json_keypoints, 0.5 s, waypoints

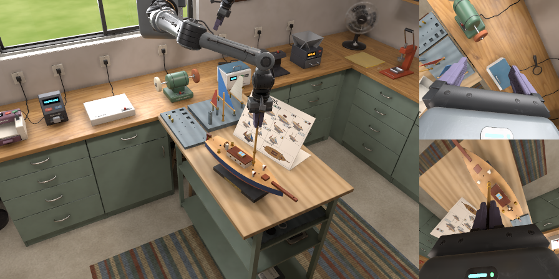R 487 -563 389, 0 0 -100, -97 -22 0, 9. L 266 428 459, -34 5 -94, 21 98 -3, 94. Base. Camera 363 -1795 1237, -5 79 -61, 100 7 0
{"right": {"points": [486.8, -563.1, 509.3, 500.6, -559.5, 389.3, 472.5, -566.0, 389.4]}, "left": {"points": [307.6, 422.1, 571.8, 278.3, 483.3, 457.5, 254.4, 371.9, 460.9]}, "base": [0.0, 0.0, 0.000]}

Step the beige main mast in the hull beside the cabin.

{"right": {"points": [487.3, -562.4, 497.5, 496.8, -559.8, 377.5, 477.3, -564.3, 377.5]}, "left": {"points": [307.3, 422.1, 571.9, 278.3, 483.3, 457.6, 254.3, 371.9, 460.9]}}
